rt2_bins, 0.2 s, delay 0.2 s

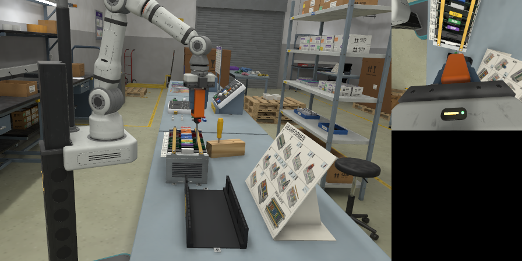R 340 -296 321, 1 0 -100, 99 -12 1, 42. Base. Camera -250 -1379 549, 46 85 -26, 88 -46 5

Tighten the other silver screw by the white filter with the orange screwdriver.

0 106 138 122 128 128 127 181 128 128 128
